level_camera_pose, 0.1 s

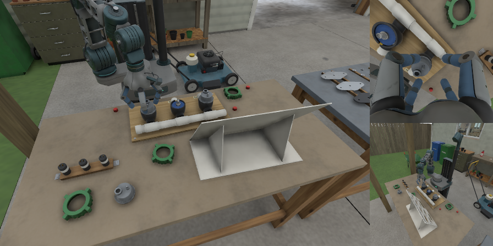R -175 500 603, 0 100 0, -97 0 -24, 76, tips 0 -47 157, 47 0 157, 0 48 157, -47 0 157. Base. Camera 647, -1 72 70, 100 1 0
R456625401500600500403500476076t500500500i500500500m500500500r500500500 B500500500

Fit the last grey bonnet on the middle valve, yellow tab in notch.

R455625388500600500409500458076i501500500
